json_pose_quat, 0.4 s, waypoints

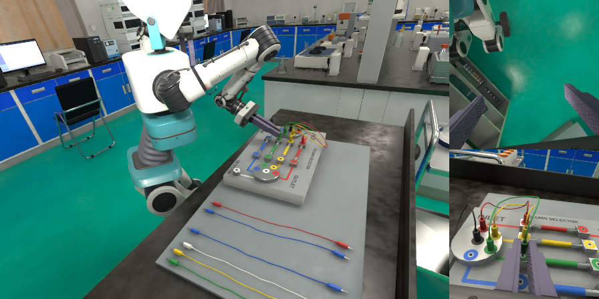R 413 -262 96, 56 -69 -46, -79 -61 -4, 11. L 260 320 306, 0 0 -100, 0 100 0, 128. Base. Camera -91 -968 558, 31 79 -52, 91 -41 -8
{"right": {"position": [0.413, -0.262, 0.096], "rotation": [0.214, 0.763, -0.385, 0.474], "gripper": 0.011}, "left": {"position": [0.260, 0.320, 0.306], "rotation": [0.001, -0.001, 1.000, -0.001], "gripper": 0.128}, "base": [0.000, 0.000, 0.000]}

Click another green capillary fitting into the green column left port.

{"right": {"position": [0.413, -0.262, 0.081], "rotation": [0.210, 0.769, -0.388, 0.462], "gripper": 0.000}, "left": {"position": [0.260, 0.320, 0.305]}}
